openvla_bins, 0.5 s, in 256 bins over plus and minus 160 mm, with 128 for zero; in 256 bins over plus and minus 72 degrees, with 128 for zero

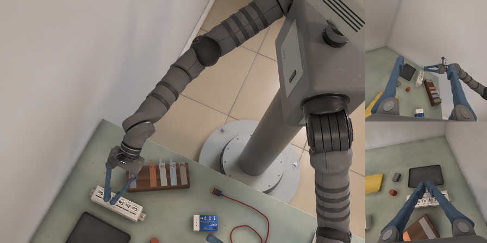R -221 237 1389, -37 88 29, -91 -41 9, 4. L 50 362 1138, -94 -31 14, 31 -95 -3, 124. Camera 2315, 6 -37 -93

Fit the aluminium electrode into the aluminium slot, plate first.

128 132 137 128 128 128 0 128 128 128 128 128 128 255
